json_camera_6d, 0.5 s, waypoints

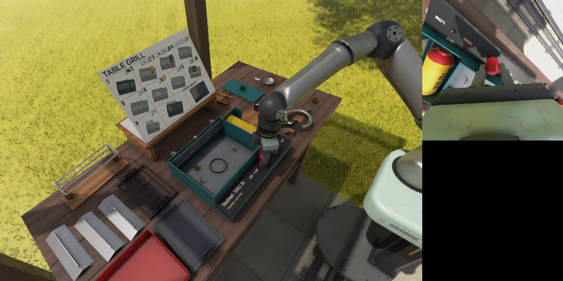R 189 53 807, 7 66 74, 6 74 -67, 32. Base. Camera 775, -7 -66 -75
{"arm": {"position": [0.189, 0.053, 0.807], "rotation": [0.996, -0.094, -0.008, 0.065, 0.741, -0.668], "gripper": 0.032}, "base": [0.000, 0.000, 0.000]}

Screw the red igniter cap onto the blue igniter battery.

{"arm": {"position": [0.187, 0.059, 0.813], "rotation": [0.995, -0.094, -0.008, 0.065, 0.741, -0.669], "gripper": 0.000}, "base": [0.000, 0.000, 0.000]}
